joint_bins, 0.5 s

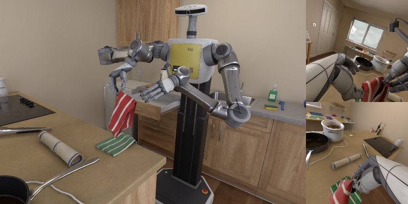R joints 73 40 -67 119 56 -113 150, 626 -81 1189, 15 25 -96, 51 -85 -14, 1, tips 17 42 135, 25 59 135, 6 59 135, -11 54 132. L joints 30 31 -54 134 -15 -83 122, 570 35 1189, 51 -67 -54, -83 -54 -12, 53, tips 13 -16 134, 25 -86 135, 6 -85 136, -11 -86 131. Torso joints 893. Base. Camera 1222 557 1400, -78 -56 -28, -60 80 4

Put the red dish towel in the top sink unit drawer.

128 128 128 128 128 128 128 0 128 128 128 128 128 128 128 128 128 128 128 128 131 118 123 106 122 139 133 131 128 128 128 128 128 128 128 128 128 128 128 128 128 128 128 128
